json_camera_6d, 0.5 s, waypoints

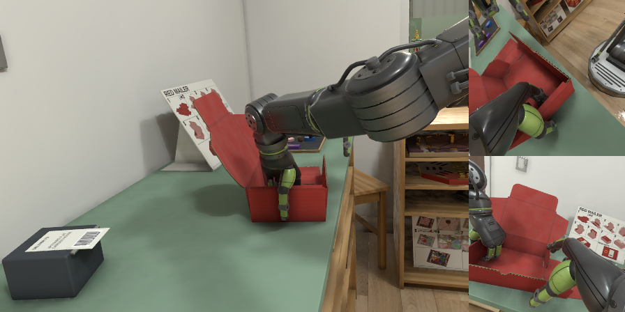R 223 -29 981, -35 94 -1, -90 -33 29, 96, tips 15 -12 123, 24 106 124, 7 106 125, -10 40 66, -22 39 60. L 112 119 830, -2 100 -3, -42 -3 -91, 25, tips 16 -24 124, 23 -64 123, 6 -64 124, -10 -41 61, -22 -40 55. Base. Camera 1132, -10 -96 -25
{"right": {"position": [0.223, -0.029, 0.981], "rotation": [-0.273, -0.108, -0.956, -0.897, -0.331, 0.294], "gripper": 0.096, "thumb": [0.015, -0.012, 0.123], "index": [0.024, 0.106, 0.124], "middle": [0.007, 0.106, 0.125], "ring": [-0.010, 0.040, 0.066], "little": [-0.022, 0.039, 0.060]}, "left": {"position": [0.112, 0.119, 0.830], "rotation": [0.909, 0.010, -0.417, -0.417, -0.034, -0.908], "gripper": 0.025, "thumb": [0.016, -0.024, 0.124], "index": [0.023, -0.064, 0.123], "middle": [0.006, -0.064, 0.124], "ring": [-0.010, -0.041, 0.061], "little": [-0.022, -0.040, 0.055]}, "base": [0.000, 0.000, 0.000]}

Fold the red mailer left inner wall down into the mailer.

{"right": {"position": [0.222, -0.028, 0.981], "rotation": [-0.274, -0.109, -0.956, -0.897, -0.330, 0.294], "gripper": 0.096, "thumb": [0.016, -0.012, 0.123], "index": [0.024, 0.106, 0.124], "middle": [0.007, 0.106, 0.125], "ring": [-0.010, 0.040, 0.066], "little": [-0.021, 0.039, 0.060]}, "left": {"position": [0.114, 0.122, 0.831], "rotation": [0.908, 0.007, -0.419, -0.419, -0.036, -0.907], "gripper": 0.037, "thumb": [0.015, -0.026, 0.125], "index": [0.025, -0.083, 0.127], "middle": [0.006, -0.073, 0.128], "ring": [-0.010, -0.040, 0.066], "little": [-0.022, -0.039, 0.059]}, "base": [0.000, 0.000, 0.000]}
